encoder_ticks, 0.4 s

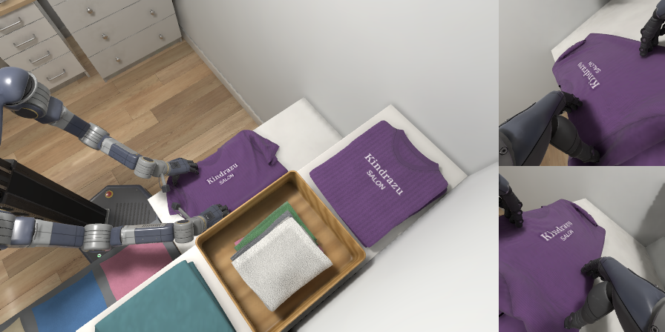R joints -4 39 1 49 26 -61 -42, 630 -84 26, -3 6 -100, 78 62 2, 90, tips 15 -6 124, 21 99 126, 4 99 126, -12 100 122, -28 98 106. L joints 3 16 -36 84 -22 -78 67, 506 92 20, 3 -7 -100, -86 -51 1, 90, tips 15 6 124, 21 -100 125, 4 -99 125, -13 -100 122, -28 -99 105. Torso joints 603. Base. Camera 784 -363 1286, 0 37 -93, 100 -2 0
1999,2497,2065,2606,2349,1359,1573,90,15,-6,124,21,99,126,4,99,126,-12,100,122,-28,98,106,2082,2233,1638,3003,1801,1163,2806,90,15,6,124,21,-100,125,4,-99,125,-13,-100,122,-28,-99,105,603,0,0,2048

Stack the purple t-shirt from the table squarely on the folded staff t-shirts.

1999,2498,2065,2597,2351,1366,1568,90,15,-6,124,21,99,126,4,100,126,-12,100,122,-28,99,105,2081,2231,1638,2994,1797,1172,2813,90,15,5,125,21,-100,125,4,-99,125,-13,-100,122,-28,-99,105,603,0,0,2048
